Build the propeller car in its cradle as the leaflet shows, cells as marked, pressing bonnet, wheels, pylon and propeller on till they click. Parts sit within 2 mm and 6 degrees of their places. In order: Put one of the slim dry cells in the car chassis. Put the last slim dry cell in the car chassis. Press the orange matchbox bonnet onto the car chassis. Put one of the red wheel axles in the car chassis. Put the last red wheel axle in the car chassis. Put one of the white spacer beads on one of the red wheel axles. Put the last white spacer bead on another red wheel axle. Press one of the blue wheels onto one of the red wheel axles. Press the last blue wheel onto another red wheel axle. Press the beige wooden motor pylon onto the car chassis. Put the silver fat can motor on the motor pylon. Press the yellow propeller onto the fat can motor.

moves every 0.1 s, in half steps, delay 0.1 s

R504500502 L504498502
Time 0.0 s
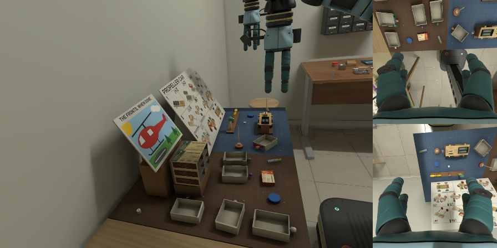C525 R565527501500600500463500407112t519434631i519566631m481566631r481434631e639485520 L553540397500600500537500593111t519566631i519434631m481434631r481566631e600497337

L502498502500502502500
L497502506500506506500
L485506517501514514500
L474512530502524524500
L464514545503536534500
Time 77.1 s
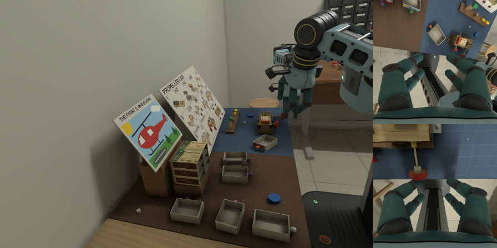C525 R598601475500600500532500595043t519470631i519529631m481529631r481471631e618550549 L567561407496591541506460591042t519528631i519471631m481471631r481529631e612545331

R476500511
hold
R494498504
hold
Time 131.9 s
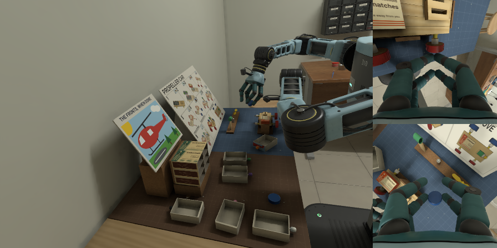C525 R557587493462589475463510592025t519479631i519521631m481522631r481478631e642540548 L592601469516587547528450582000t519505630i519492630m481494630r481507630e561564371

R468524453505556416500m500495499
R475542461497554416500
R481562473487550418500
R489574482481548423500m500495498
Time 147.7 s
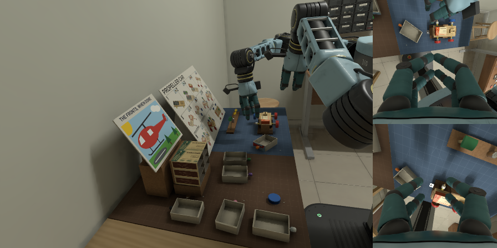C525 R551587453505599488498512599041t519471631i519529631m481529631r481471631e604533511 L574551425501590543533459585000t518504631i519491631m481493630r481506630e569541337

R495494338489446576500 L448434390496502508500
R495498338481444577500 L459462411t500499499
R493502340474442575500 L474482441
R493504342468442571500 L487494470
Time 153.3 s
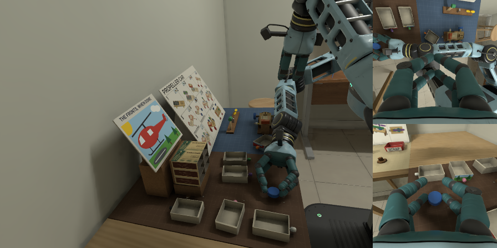C525 R541598365453538420414501551026t519479631i519521631m481522631r481479631e599564477 L564538403497591541536462585000t518505630i519492631m481493630r481507630e577540327

R511436644534546453500m500495499
R511456654536552443500 Lt500498499
R511470658536556435500
R509480662534558429500r500505498
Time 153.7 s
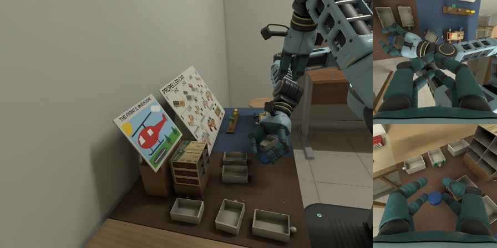C525 R541588387448562441430508571026t519479631i519521631m481521631r481479631e597548491 L564538403497591541536462585000t518505630i519492631m481493630r481507630e577540327

R509486662527556423500 Li500503498
R509492664519556417500
R507496664511554416500
R507500666501552418500m500495498r500505499 L513504520
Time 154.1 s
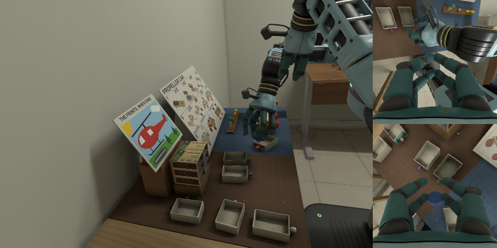C525 R542586414465588468463518591026t519479631i519521631m481521631r481479631e599541499 L564538403497591541536462585000t518505630i519492630m481493630r481507630e577540327

R505506666495548422500 L530512549500500498500
R506518668488544426500m500494498 L547536579502502492500e473498535
R505532666484540434500 L555572596504504486500e473514533
R507552648482534445500 L559604600505506482500e475532529
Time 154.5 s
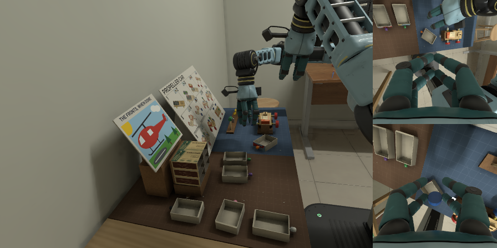C525 R543587442499596472500528596026t519479631i519521631m481521631r481479631e601543508 L567540410498591541535462585000t518505630i519491630m481493630r481507630e574540330

R506574618482528455500r500506499 L559624598507508478500e477546527
R511578578487520466500 L559634596509508476500
R517562539491512480500 L557638592509504478500
R518536513 L555640590509500484500
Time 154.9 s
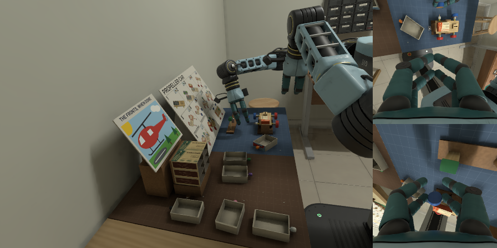C525 R544598462520590461525534591026t519479631i519521631m481521631r481479631e604551514 L576559427510590543534456583000t518505630i519491630m481493630r481507630e570546335

R514516502 L557644588506496490500
Rm500494499 L551644582
L542644575504494498500
L524622561
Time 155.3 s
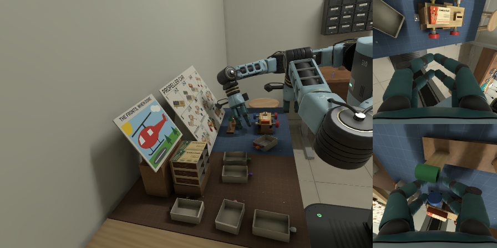C525 R547602464522588459529534589026t519479631i519521631m481521631r481479631e605554516 L584583442517587546530451582000t518505630i519491630m481493630r481507630e566556344

Rr500507498 L505586544
L493550526
hold
hold
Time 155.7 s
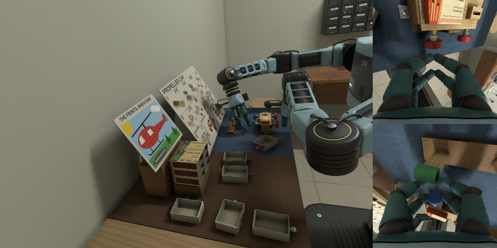C525 R546602464522588459529534590026t519479631i519521631m481521631r481479631e605554516 L586599450516587547528450582000t518505630i519491630m481493630r481507630e565564350

hold
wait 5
Rm500493498 L500500498
hold
hold
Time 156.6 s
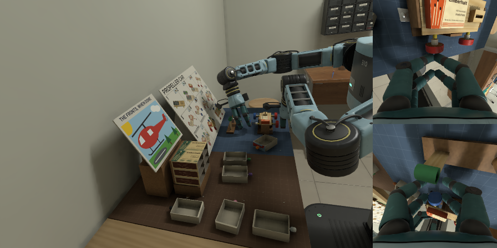C525 R546602464522588459529534589026t519479631i519521631m481521631r481479631e605554516 L586601451516586548528450582000t518505630i519491630m481493630r481507630e565565350

hold
R506500498r500507498 L498498502
R510500498500500498500 L494498504
hold
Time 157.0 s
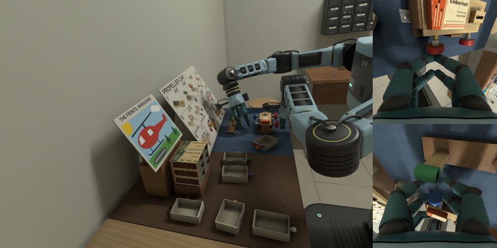C525 R547602464522588459529534589026t519479631i519521631m481521631r481479631e605554516 L585601451516586548528450582000t518505630i519491630m481493630r481507630e565565350

R506500498 L498498504
hold
hold
hold
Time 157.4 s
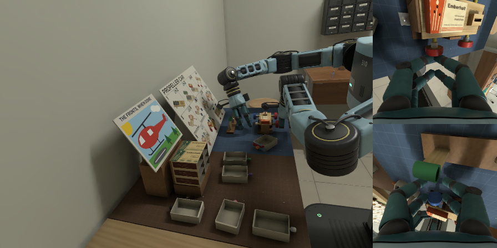C525 R547603463523588459529534589026t519479631i519521631m481521631r481479631e605554516 L584601451516586548528450582000t518505630i519491630m481493630r481507630e565565350

Lt500494497i500509496m500509496r500491496
L502500500t500495498i500508497r500491497
Lt500494498i500510496m500511496r500489496
Lt500492497i500512495m500513495r500487495
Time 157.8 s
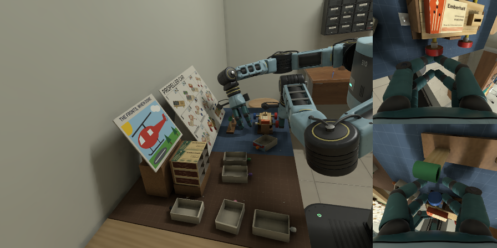C525 R547603463523588459529534589026t519479631i519521631m481521631r481479631e605554516 L584601451516586548528450582000t518504630i519492630m481494630r481506630e565565350

Lt500491496i500514494m500515493r500485493
Lt500490495i500516492m500517491r500483491
Rm500492497 Lt500489494i500518491m500519490r500482490
Lt500491496i500514493m500515492r500485492
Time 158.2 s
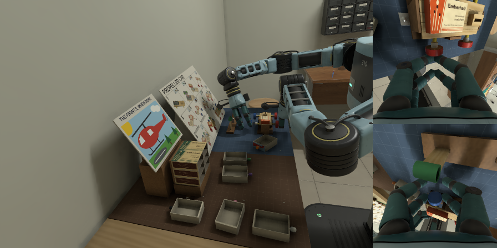C525 R547603463523588459529534589026t519479631i519521631m481521631r481479631e605554516 L584601451516586548528450582000t518503630i519492630m481494631r481505631e565565350

Lt500498499i500504498m500505497r500495497
Rm500493498r500508498 Lt500499499i500503499m500504498r500496498
Lt500499499i500503499m500504498r500496498
Lm500504498r500496498
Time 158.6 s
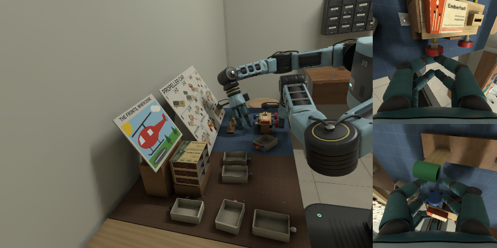C525 R547603463523588459529534589026t519479631i519521631m481521631r481479631e605554516 L584601451516586548528450582000t518504630i519492631m481494631r481506631e565565350

hold
Lr500496498
Rr500508497
R504500498
R508500498 Lm500504498
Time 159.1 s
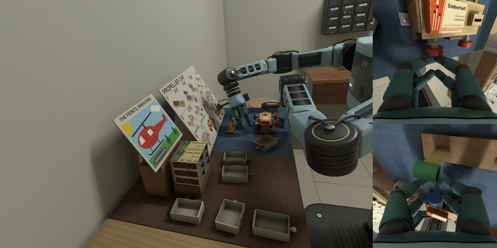C525 R547603463523588459529534589026t519479631i519521631m481521631r481479631e605554516 L584601451516586548528450582000t518505630i519492631m481494631r481506631e565565350

R512500498
R514498498m500493499r500508498 Lr500497498
R514498498
R516498495
